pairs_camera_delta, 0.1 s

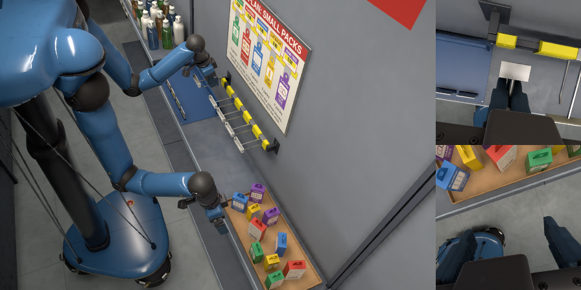R 6 241 1114, 24 58 78, 25 74 -62, 94. L -26 -273 1465, 27 52 81, 39 71 -58, 8. Base. Camera 1988, 4 -65 -76

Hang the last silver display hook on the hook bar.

R: position x=+0 y=+0 z=+0 | L: position x=+6 y=+8 z=-13 rotation rx=-0.2 ry=+0.0 rz=+0.1 grip=-8 | base forward=+0 left=+0 turn_left=+0.0
